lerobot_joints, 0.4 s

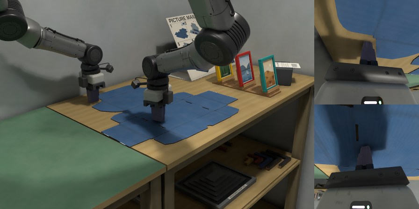R joints 26 22 -66 75 34 -70 -25, 411 -134 19, 0 0 -100, 97 -26 0, 0. L joints 35 10 -55 45 38 -65 -1, 529 157 16, 0 0 -100, -50 -87 0, 0. Torso joints 635. Base. Camera -616 -434 488, 89 26 -37, 28 -96 -2
{"right_j1.pos": 25.6, "right_j2.pos": 22.3, "right_j3.pos": -65.7, "right_j4.pos": 75.4, "right_j5.pos": 34.5, "right_j6.pos": -70.3, "right_j7.pos": -24.9, "right_grip.pos": 0, "left_j1.pos": 35.3, "left_j2.pos": 10.4, "left_j3.pos": -55.0, "left_j4.pos": 44.5, "left_j5.pos": 38.0, "left_j6.pos": -65.1, "left_j7.pos": -1.1, "left_grip.pos": 0, "t1.pos": 635.3, "forward.pos": 0.0, "left.pos": 0.0, "turn_left.pos": 0.0}

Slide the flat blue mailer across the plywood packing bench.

{"right_j1.pos": 25.5, "right_j2.pos": 21.7, "right_j3.pos": -65.7, "right_j4.pos": 73.9, "right_j5.pos": 34.3, "right_j6.pos": -69.2, "right_j7.pos": -25.4, "right_grip.pos": 0, "left_j1.pos": 35.6, "left_j2.pos": 9.2, "left_j3.pos": -55.0, "left_j4.pos": 42.0, "left_j5.pos": 37.9, "left_j6.pos": -63.6, "left_j7.pos": -1.8, "left_grip.pos": 0, "t1.pos": 634.8, "forward.pos": -0.1, "left.pos": 0.1, "turn_left.pos": 0.0}
